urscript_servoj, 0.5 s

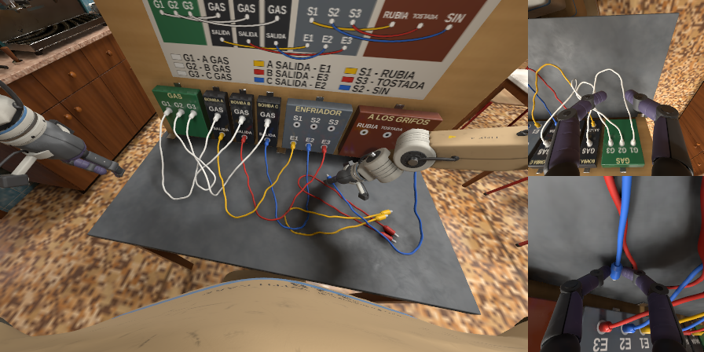R joints 89 42 -122 101 -34 -22 28, 471 -258 17, 43 17 -89, -38 93 -1, 14, tips 0 -15 147, 0 15 147. L joints 142 61 -124 129 -78 16 55, 339 362 241, 21 -4 -98, 17 99 0, 27, tips 0 22 146, 0 -22 146. Torso joints 527. Base. Head 0 54. Camera 91 1 567, 58 0 -81, 0 -100 0
servoj([1.5569, 0.7398, -2.1274, 1.7617, -0.5852, -0.3868, 0.4933]) # right
rq_move(228) # right
set_thumb([0.000, -0.015, 0.147]) # right
set_index([0.000, 0.015, 0.147]) # right
servoj([2.4810, 1.0732, -2.1576, 2.2595, -1.3618, 0.2734, 0.9574]) # left
rq_move(201) # left
set_thumb([0.000, 0.022, 0.146]) # left
set_index([0.000, -0.022, 0.146]) # left
set_torso([0.527])
set_base([0.000, 0.000, 0.0000])
set_head([-0.0014, 0.9435])

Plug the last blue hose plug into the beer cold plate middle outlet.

servoj([1.5526, 0.7388, -2.1277, 1.7619, -0.5846, -0.3815, 0.4939]) # right
rq_move(255) # right
set_thumb([0.000, 0.015, 0.129]) # right
set_index([0.000, -0.026, 0.119]) # right
servoj([2.4827, 1.0736, -2.1571, 2.2605, -1.3628, 0.2745, 0.9580]) # left
rq_move(200) # left
set_head([-0.0024, 0.9422])
